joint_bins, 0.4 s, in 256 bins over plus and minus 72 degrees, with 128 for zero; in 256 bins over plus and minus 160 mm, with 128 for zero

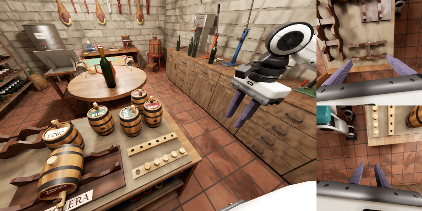R joints 118 86 -93 122 105 -110 -42, 320 -389 270, 0 0 -100, 99 -17 0, 38. L joints 96 65 -70 40 72 -108 -110, 443 663 254, 0 0 -100, -99 -13 0, 128. Torso joints 400. Base. Head -19 39. Camera 151 -28 560, 74 -25 -63, -33 -94 0

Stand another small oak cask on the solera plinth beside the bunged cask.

128 128 128 128 128 128 129 77 128 128 128 127 128 128 128 255 128 128 128 111 128 128
